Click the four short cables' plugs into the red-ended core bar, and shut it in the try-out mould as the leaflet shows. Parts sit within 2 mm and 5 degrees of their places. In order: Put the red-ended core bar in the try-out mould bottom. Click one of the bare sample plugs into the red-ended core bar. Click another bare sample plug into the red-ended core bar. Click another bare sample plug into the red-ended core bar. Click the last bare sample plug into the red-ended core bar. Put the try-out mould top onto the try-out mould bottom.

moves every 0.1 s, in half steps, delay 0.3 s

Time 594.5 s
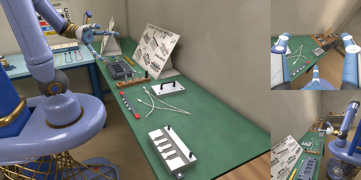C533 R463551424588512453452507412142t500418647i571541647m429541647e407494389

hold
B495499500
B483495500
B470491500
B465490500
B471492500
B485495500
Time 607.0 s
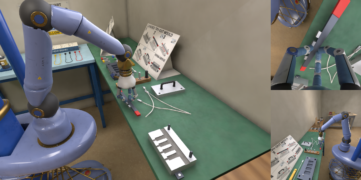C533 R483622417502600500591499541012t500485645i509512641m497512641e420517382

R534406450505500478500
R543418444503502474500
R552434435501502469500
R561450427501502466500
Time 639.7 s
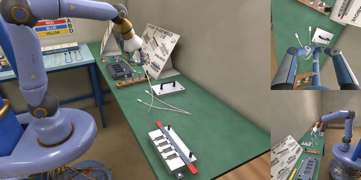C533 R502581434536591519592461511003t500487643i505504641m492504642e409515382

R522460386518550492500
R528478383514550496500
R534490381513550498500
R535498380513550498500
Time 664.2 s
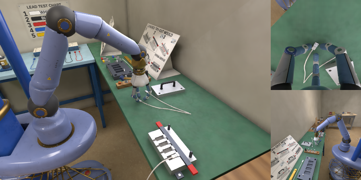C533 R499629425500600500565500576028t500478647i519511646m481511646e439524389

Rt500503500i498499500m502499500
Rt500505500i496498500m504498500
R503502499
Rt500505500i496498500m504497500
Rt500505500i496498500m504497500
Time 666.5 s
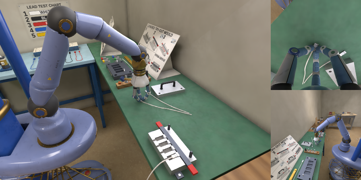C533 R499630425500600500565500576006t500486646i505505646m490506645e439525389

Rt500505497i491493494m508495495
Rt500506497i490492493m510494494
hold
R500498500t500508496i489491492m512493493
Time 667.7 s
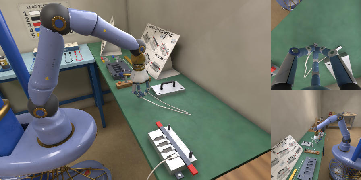C533 R499621425503600501565498576002t500488645i503504645m490504645e435522388

R501390469516522472500t500513493i485489488m517492489
R505400457516532475500t500515492i483488486m519491487
R511412447516542479500t500512494i486490489m516492490
R515422435517552482500t500511495i488491491m514494492
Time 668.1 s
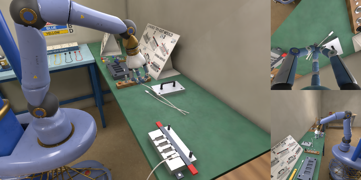C533 R499598421521597509570479569002t500488645i503504645m490504645e418517383

R516426429520556484500t500512493i486490489m516492490
R516430426523558483500t500514492i485488487m518491488
R518440426524558486500i484488486m519491487
R521450425525556489500
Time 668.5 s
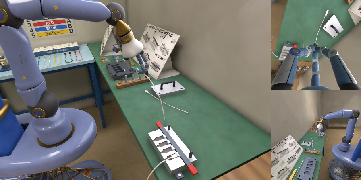C533 R503579409539591511583460538002t500488646i502504645m490504645e402515380

R525466422524556490500
R528478420524560490500
R531490419525560491500
R532498417524558493500
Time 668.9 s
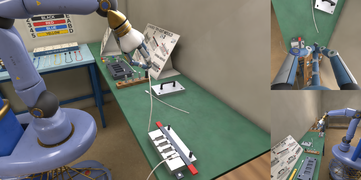C533 R508565390553585507585449486002t500488646i502504645m490504645e394515379

R528504413523556496500
R522510407523556499500
R510516400522554505500
R499524394519552511500
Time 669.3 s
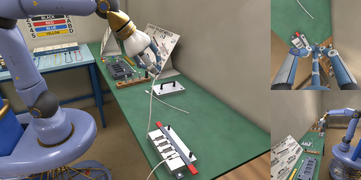C533 R514564374557582499569451447002t500488646i502504645m490504645e396515379

R495534394516548516500t500510495i489491492m513494493
R493544402513542521500t500511494i487490490m515493491
R498562426512532527500t500510495i489491492m513494493
R502578451510522531500
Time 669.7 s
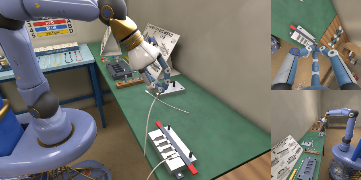C533 R516569352550586491544466417002t500488646i502504645m490504645e404515378

R509594475511512534500m513494492
R513606493514504537500
R515608502513500535500
R514602503512500532500
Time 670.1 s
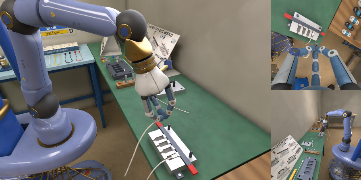C533 R515586338525596492530484406002t500488646i502504645m490504645e424518371

R513590505509500525500
R517578507506500517500
R517558507504500509500
R513542505
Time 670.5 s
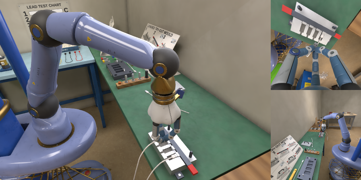C533 R517606338503600500532499405002t500488646i502504645m490504645e439524366

R509526505500500500500
R505516503
R503506502
hold
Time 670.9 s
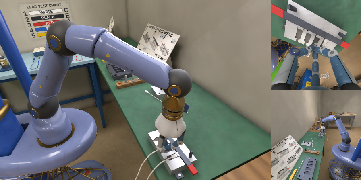C533 R520618339496600502531503405002t500488646i502504645m490504645e449531364

hold
hold
hold
hold
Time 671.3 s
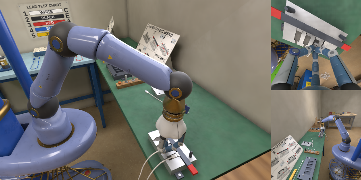C533 R521620340496600502531503405002t500488646i502504645m490504645e450532364

hold
hold
hold
hold
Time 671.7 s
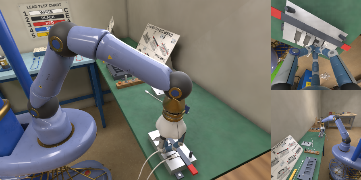C533 R521620340496600502531503405002t500488646i502504645m490504645e450532364

hold
hold
hold
hold
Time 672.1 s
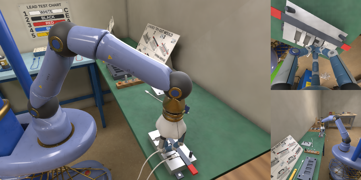C533 R521620340496600502531503405002t500488646i502504645m490504645e450532364

hold
hold
hold
R503504499504498505500
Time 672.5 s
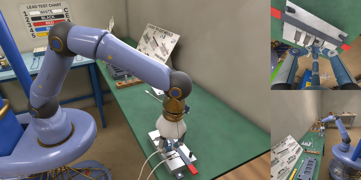C533 R521620340496600502531503405002t500488646i502504645m490504645e450532364

R505508498507494508500
R507514499509492512500
R505516498508494514500
R504512497506496510500
R503508499
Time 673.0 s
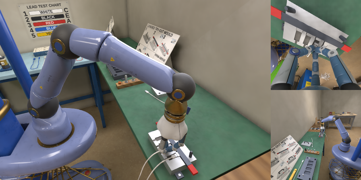C533 R522621340492600506534508406002t500488646i502504645m490504645e454535361

hold
hold
Rt500511494i488491490m514494491
Rt500513493i486489488m517492489
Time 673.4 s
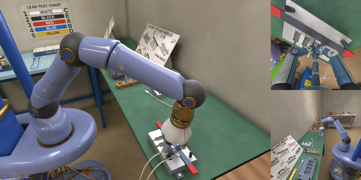C533 R522623340486599509536513408002t500488646i502504645m490504645e457538360

R504502500t500515491i484488486m519491487
R506502501
R506502501
R505502503
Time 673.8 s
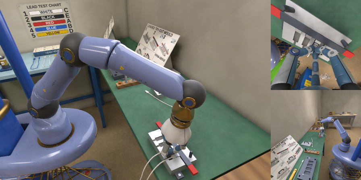C533 R522623340486599509536513408002t500488646i502504645m490504645e457538360

R507502504
R510502503
R510502503
R511502504
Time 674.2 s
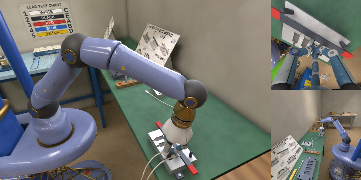C533 R523623340486599509536513408002t500488646i502504645m490503645e458539360

R513500505
hold
hold
hold
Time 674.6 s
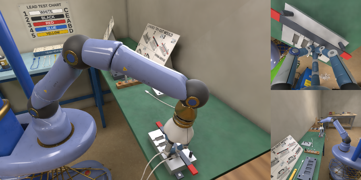C533 R525623341486599509536513408002t500488646i502503645m490503645e459540360

R503500502
R502500501
R498500499
R497500498
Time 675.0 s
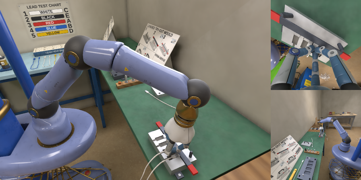C533 R525623341486599509536513408002t500488646i502503645m490503645e459540360

hold
hold
hold
hold
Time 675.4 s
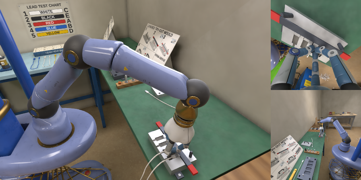C533 R525623341486599509536513408002t500488646i502503645m490503645e459540360

Rt500515492i484489487
Rt500509495i491493492m513495492
Rt500499498i505501498m501502498
Rt500491500i515507501m492507501
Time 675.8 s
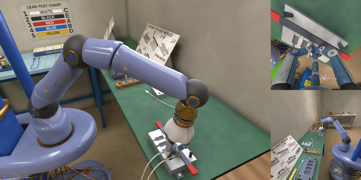C533 R525623341486599509536513408002t500488646i502503645m490503645e459540360

R500500500t500490501i516507502m490508502
Rt500491502i514507503
Rt500497501i512506504
Ri511507504m496502501
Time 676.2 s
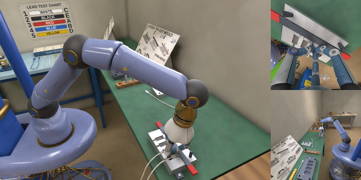C533 R524623340486599509536513408006t500486645i506505643m490505644e459540360

Ri512507504
R503498499i514508505m496502502
R503494499i515509505
R503488499i515509505
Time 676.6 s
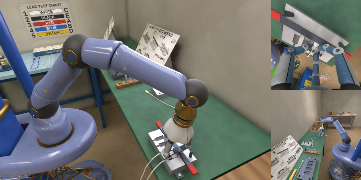C533 R524623341486599509536513408022t500478647i513507644m482510646e459540360

R504480500i516510505m499500500
R505466503500498496500i516510505m501499499
R500456509499496493500i505504501m502499499
R495448522496488482500i494496498
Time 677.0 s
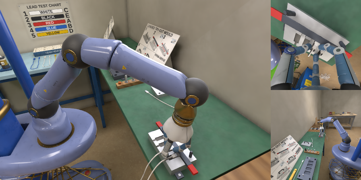C533 R524621341486599509536514408028t500478647i518509646m479512648e458539360

R492448535494482474500i491494498
R489450549489474462500i492495498
R487454561487468454500
R485458572485462453500
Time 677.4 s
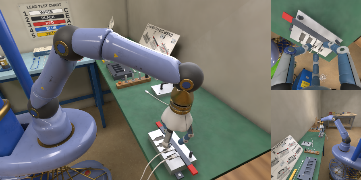C533 R524610345498600506545506411032t500478647i524513648m480511647e449531364

R484464578483458456500
R483470589483454461500
R482472598483450465500
R483476605482446471500
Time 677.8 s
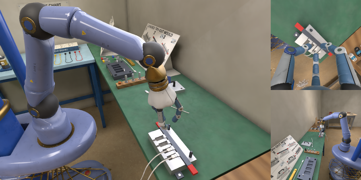C533 R522603357527596499562482424029t500478647i520511647m480511647e431520371

R483482609480442478500
R482488611479442484500
R484494612480444491500
R485502613479444500500
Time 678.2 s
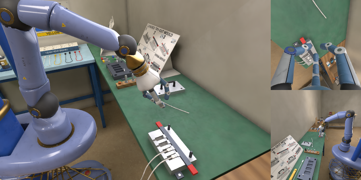C533 R518596382552586503580453462029t500478647i519511647m481511647e409515378

R485512613477442508500
R488518612478442515500
R488522612479444521500
R488528608481450526500
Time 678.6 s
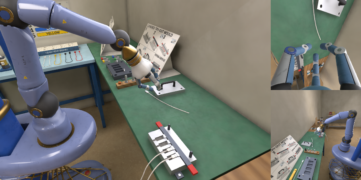C533 R515596404552585510585448501029t500478647i519511647m481511647e407515380

R490534604480456532500
R492542596479466538500e618542531
R494548586478474540500e622556540
R495550563482482533500
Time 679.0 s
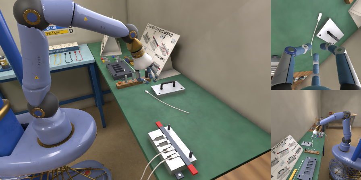C533 R511603430528595512583470547029t500478647i519511647m481511647e426519385

R496550544489488524500
R497546521495494513500
R501540507
R499526502
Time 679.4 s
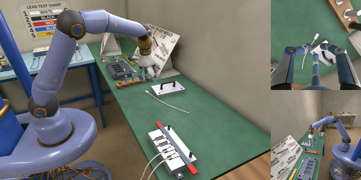C533 R509613445502600500579498561029t500478647i519511647m481511647e448530393

R500516500
R500508500
hold
hold
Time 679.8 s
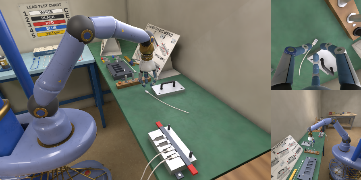C533 R509620446500600500578500562029t500478647i519511647m481511647e451533395

R501508498500510500500i499500500
R502520497500520500500t500504499i494497498m505497498
R502530497502526501500t500502500i498499500m502499500
R502532497502528501500t500505499i494497498m506497498
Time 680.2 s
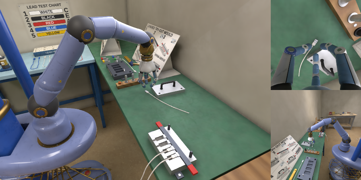C533 R509621446500600500580500560029t500478647i519511647m481511647e451533395

R501530498500518500500t500499501i502501501m499501501
R498524499
R500516500501502498500
R500510500t500499500
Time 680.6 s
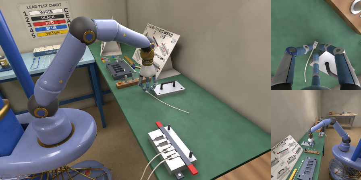C533 R509628445500600500589500545020t500482646i515509646m485509645e452534396

hold
hold
hold
R500502500500490500500t500505500i495497500m504498500
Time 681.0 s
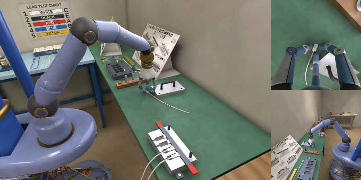C533 R509630445500600500590500544024t500480646i518510647m483510646e453535396

R502502501500476500500
R503502499500472500500t500505500m504498500
R503502499500478500500t500505500i495497500m505499500
R503502499499486502500t500499500i495497500m500502500
hold
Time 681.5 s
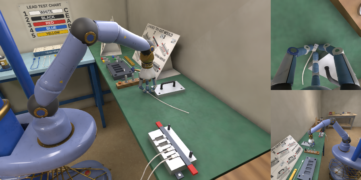C533 R509630445500600500585500553016t500484647i514508647m485507646e453535396

R502502501500498500500i494496499
hold
Ri495497500
Rt500502500i498498499m501502501
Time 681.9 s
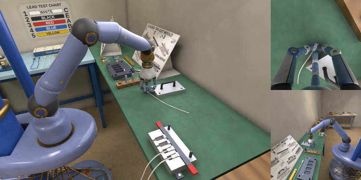C533 R509630445500600500580500560013t500483647i510506647m487505646e453535396

Rt500506497i492495495m507499497
hold
Rt500507498m506498498
Rt500506498i495495497m502498499
hold
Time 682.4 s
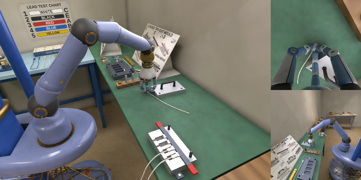C533 R510630445500600500580500560008t500484646i506505646m489505645e453535396

Rm502497499
hold
Ri495495496m504498498
R501502498i494494496m505498498
R501500498t500506497i493494495m506497497
Rt500507497i492493494m507496496
R500502500t500506498i491493494m508496496
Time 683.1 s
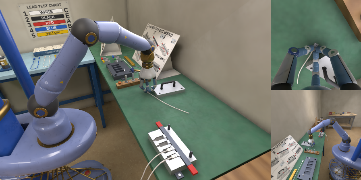C533 R510630445500600500580500560005t500486646i505505646m490505645e454535396

Rt500507497i490493493m509495495
Rt500508496i489492492m510495494
Ri488491491m511494493
Rt500509496i487491491m512494493
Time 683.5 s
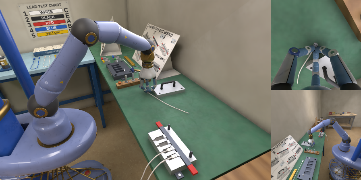C533 R510630445500600500580500560003t500488645i504504646m491505645e454535396

R500496500t500510495i486490490m513493492
R500490500t500511495i486489489m514493491
R501474498t500511494m515493491
R499456497501500498500t500509495i489491491m512495493
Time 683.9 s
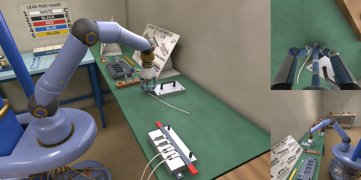C533 R510629445500600500580500560002t500488645i503504645m490504645e453535396

R499436497504502493500
R498416492508504486500
R497396485514506478500
R496386477518510471500
